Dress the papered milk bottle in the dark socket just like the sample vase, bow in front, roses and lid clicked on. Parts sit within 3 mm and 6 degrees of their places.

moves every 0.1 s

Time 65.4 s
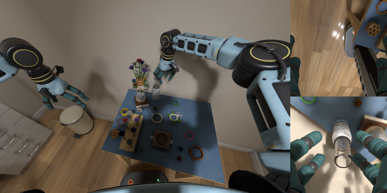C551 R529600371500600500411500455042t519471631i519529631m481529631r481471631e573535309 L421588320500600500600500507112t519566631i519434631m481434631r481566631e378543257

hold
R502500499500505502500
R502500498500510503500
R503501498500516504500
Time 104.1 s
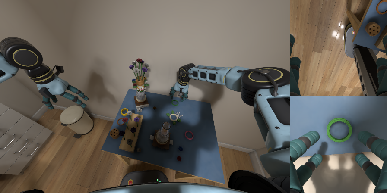C551 R558639369500600500405500531050t519467631i519533631m481533631r481467631e587551306 L421587320500600500600500507112t519566631i519434631m481434631r481566631e378543257

R499523498
R499531498
R500533498
R500527498
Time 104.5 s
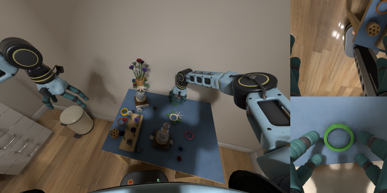C551 R558649369500600499405500531050t519467631i519533631m481533631r481467631e584557306 L421587320500600500600500507112t519566631i519434631m481434631r481566631e378543257

R500520498
R500510498
hold
hold
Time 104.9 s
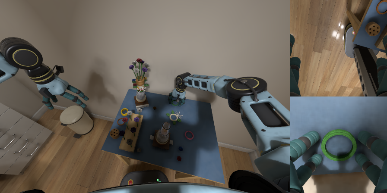C551 R558654369500600500405500531050t519467631i519533631m481533631r481467631e582560307 L421587320500600500600500507112t519566631i519434631m481434631r481566631e378543257

hold
Rt500505500i500495500m500495500r500505500
hold
Rt500505500i500495500m500495500r500505500
R500501499t500506500i500495500m500495500r500505500
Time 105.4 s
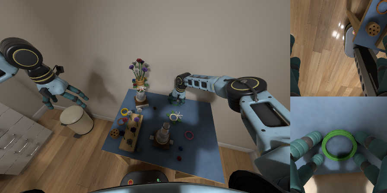C551 R558654369500600500405500531042t519471631i519529631m481529631r481470631e582560307 L421587320500600500600500507112t519566631i519434631m481434631r481566631e378543257

Rt500506500i500495500m500495500r500505500
Rt500506500i500495500m500495500r500506500
Rt500501500i500495500m500495500r500506500
Ri500501500m500501500r500506500
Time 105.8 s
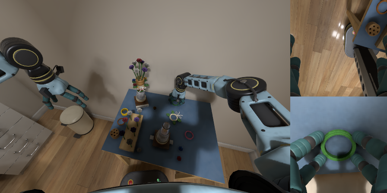C551 R558653369500600500405500531035t519474632i519525631m481525631r481474632e581560307 L421587320500600500600500507112t519566631i519434631m481434631r481566631e378543257

Rt500506498i500494498m500494498r500506498
Rt500510497i500488496m500488496r500513496
Rt500513496i500482494m500481494r500518494
Ri500483495r500516495
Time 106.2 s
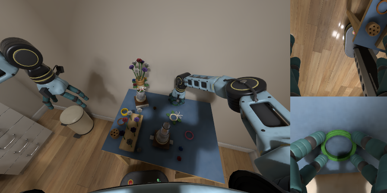C551 R558654369500600500405500531032t519476631i519524630m481524631r481476631e582560307 L421587320500600500600500507112t519566631i519434631m481434631r481566631e378543257

Rm500483495
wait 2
R501489497500499500500
R501477493500497500500
R502464484500492500500
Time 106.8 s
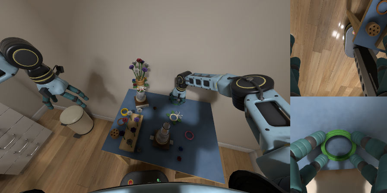C551 R558649368500600500404500529031t519476631i519524630m481524631r481476631e584558306 L421587320500600500600500507112t519566631i519434631m481434631r481566631e378543257

R503458472500487500500e533464490
R501454462500482500500e536461484 Le501501503
R497452457500479500500
R490453455499478500500
